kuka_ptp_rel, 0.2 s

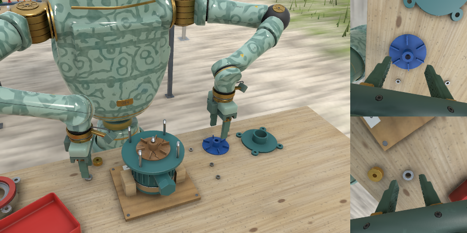R joints 91 45 -110 125 -134 86 -12, 365 -178 46, 0 0 -100, 94 -34 0, 39. L joints 100 61 -115 129 100 -85 4, 369 259 78, 1 0 -100, 100 -1 1, 64. Torso joints 310. Base. Camera 1072 -221 720, -74 34 -58, 39 92 4

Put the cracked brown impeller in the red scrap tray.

R: PTP_REL {A1 5.93, A2 1.08, A3 3.18, A4 3.10, A5 5.41, A6 4.98, A7 -2.20}
